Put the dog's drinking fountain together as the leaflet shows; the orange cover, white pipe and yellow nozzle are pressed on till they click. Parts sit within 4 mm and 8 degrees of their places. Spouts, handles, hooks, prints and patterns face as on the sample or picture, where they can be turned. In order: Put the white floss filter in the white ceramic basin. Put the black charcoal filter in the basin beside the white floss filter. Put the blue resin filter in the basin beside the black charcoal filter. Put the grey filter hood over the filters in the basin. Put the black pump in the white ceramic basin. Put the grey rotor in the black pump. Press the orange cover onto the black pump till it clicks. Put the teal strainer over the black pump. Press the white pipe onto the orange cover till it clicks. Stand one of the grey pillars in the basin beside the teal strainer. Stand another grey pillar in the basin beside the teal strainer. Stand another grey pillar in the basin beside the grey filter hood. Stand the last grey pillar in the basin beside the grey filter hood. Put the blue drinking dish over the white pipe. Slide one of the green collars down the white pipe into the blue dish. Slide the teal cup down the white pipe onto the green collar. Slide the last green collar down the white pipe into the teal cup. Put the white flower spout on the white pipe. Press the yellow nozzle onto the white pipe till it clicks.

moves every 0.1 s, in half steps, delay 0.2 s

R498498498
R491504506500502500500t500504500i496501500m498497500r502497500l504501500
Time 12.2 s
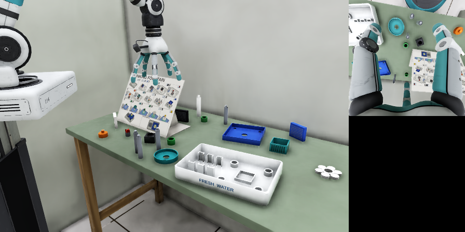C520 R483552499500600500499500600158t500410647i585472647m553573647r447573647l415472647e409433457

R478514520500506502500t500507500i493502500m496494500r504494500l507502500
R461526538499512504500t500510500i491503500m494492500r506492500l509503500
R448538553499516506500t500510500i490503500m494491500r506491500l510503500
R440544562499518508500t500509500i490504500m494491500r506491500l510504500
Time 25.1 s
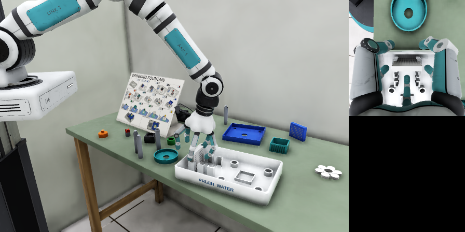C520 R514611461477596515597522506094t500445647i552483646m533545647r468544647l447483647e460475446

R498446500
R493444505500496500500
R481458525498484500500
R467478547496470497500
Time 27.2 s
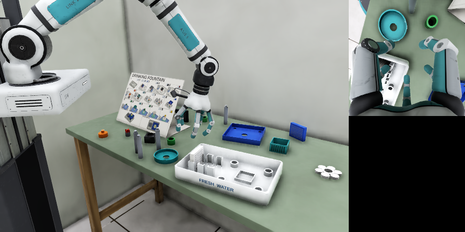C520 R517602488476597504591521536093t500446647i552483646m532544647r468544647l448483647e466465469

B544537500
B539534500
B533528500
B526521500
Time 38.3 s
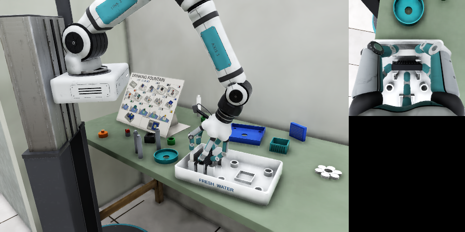C520 R523611455461588525592538510071t500457647i540487647m527536647r476534647l458486647e497468456

Rm508510500l488496500
Rt500499500m501502500l498499500
Rm498498499l502501499
Rm497496499l504502499
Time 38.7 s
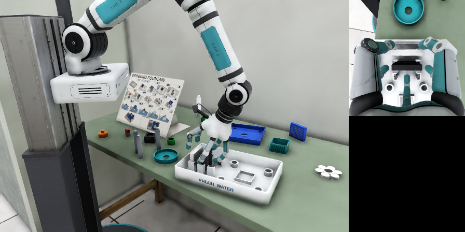C520 R523611455461588525592538510097t500445647i552483647m536548647r468544647l443481647e497468456

Rl503501500
hold
Rl501500500
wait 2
R498476500i499500500r500499500
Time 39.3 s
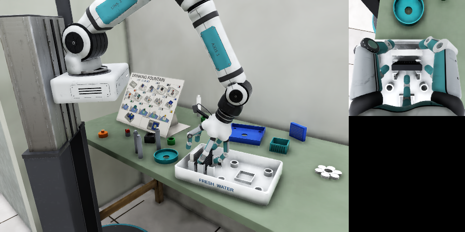C520 R523611455461588525592538510095t500445647i552483647m533545646r468544647l447483647e497468456

R500450502t500506499i492503499m495493499r505493499l508503499
R507424505496504497500t500501500i499500500m499499500r501499500l501500500
R520412512494512497500t500504500i495502500m497496500r503496500l505502500
R550432527489528494500t500499500i502499500m501501500r498502500l498499500
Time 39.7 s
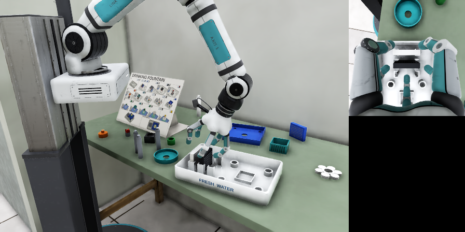C520 R523602456462589525592537509087t500448646i548484646m530542646r470541646l451484646e493461458

R578466541485544493500m500501500
R593492547485552491500t500499500
R595504550486554489500l499500500
R593508549488556488500
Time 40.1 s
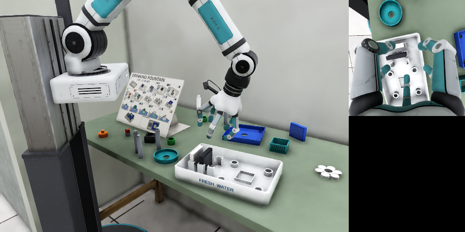C520 R539593464473593525592532479089t500447646i550484646m531543646r469542646l450483646e491457463

R593508549490558488500
R593508547494558489500
R595510548496556487500
R595510548498556487500
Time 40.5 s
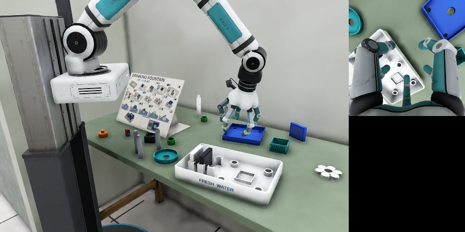C520 R557594473489596525580524445090t500447646i550484646m531543646r469543646l449484646e494460467

R595508548500558488500
R595508548503558486500
R595508550504558487500
R593510547508556487500
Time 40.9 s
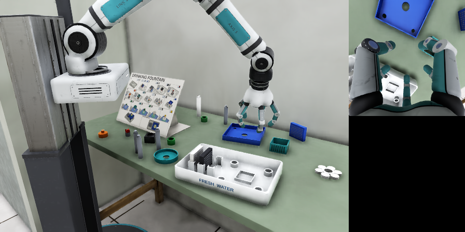C520 R581597485509597524547517414090t500447646i550484646m531543646r469543646l449484646e500467474

R593510547513556486500
R595510548515556486500
R595510548515556486500
R595510548517554487500
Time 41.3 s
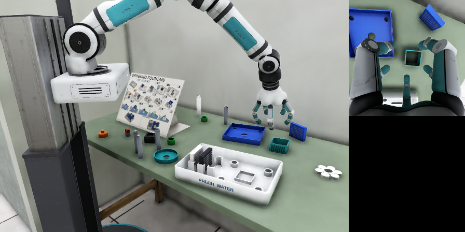C520 R599599494525594524515521403090t500447646i550484646m531543646r469543646l449484646e504474478

R593510547521552486500
R589510545523550486500
R580508539521546487500
R560506529516532491500
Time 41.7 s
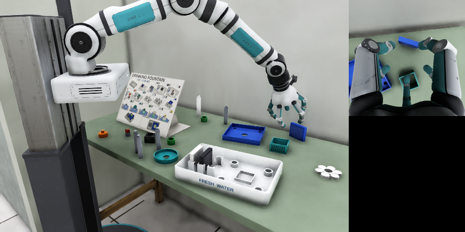C520 R623601506544587523475536410090t500447646i550484646m531543646r469543646l449484646e510490485

R538504517512520492500
R517500505507510495500
R504498501
hold
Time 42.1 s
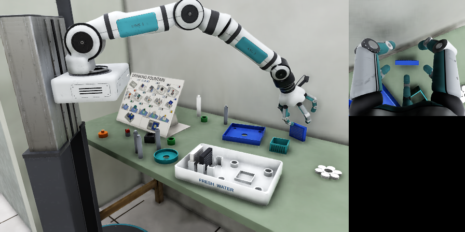C520 R633602511552583522462545419090t500447646i550484646m531543646r469543646l449484646e512498488

hold
R502508498500502500500
R508518499
R506532501
R502540498500500498500
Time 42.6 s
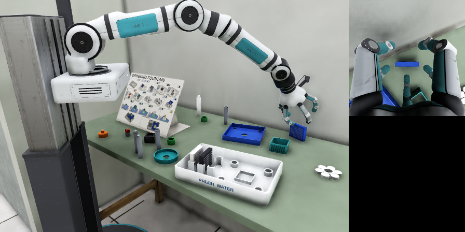C520 R633603511552583522461545420090t500447646i550484646m531543646r469543646l449484646e513502488

R498538498
R496528497
R496512497
hold
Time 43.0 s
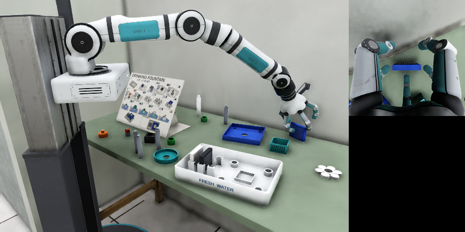C520 R634612512552582522461546420090t500447646i550484646m531543646r469543646l449484646e514509488

R498496498
hold
Rt500502500i499501500m499499500r501499500l501500500
Rt500505500i495502500m497496500r503496500l505501500
Rt500508500i492503500m495493500r505493500l508503500
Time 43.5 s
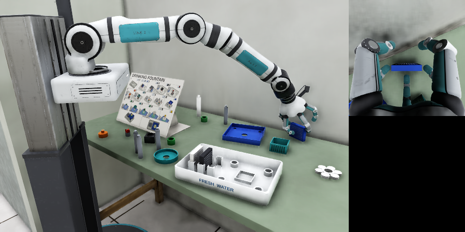C520 R634613511552582522461546420090t500447646i550484646m531543646r469543646l449484646e514509488

Rt500505500i496501500m498496500r503496500l506502500
Rt500505500i496501500m498496500r503496500l504502500
Rt500501500i499500500m500499500r501500500l501500500
Rt500507499i489503498m493491498r507491498l511503498
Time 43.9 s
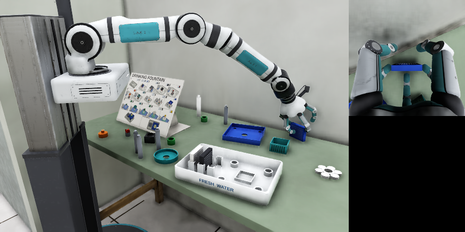C520 R634613511552582522461546420078t500454647i544486646m528538646r472538647l455485646e514509488

Rt500517495i476508492m485479492r515480492l524508492
Rt500526490i465512484m477469484r522470484l537512484
Rt500496501i505499502m497499500r497504502l502503500
R496494497m496501501
R496474497m493504501r484521509l499508501
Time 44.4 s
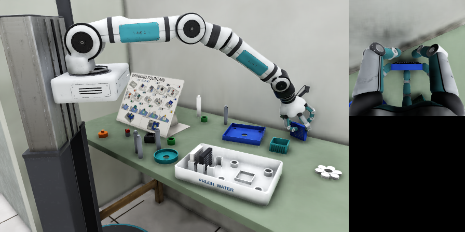C520 R634613511552582522461546420044t500475640i518494637m530531645r488517638l461481646e514509488

R494452497500498500500i511496503m494500500r493510503l502506500
R483434491498492502500m494499500r498503501l503505500
R467432480491484504500m494497499l505505499
R442444463484468509500m494496499l506504499
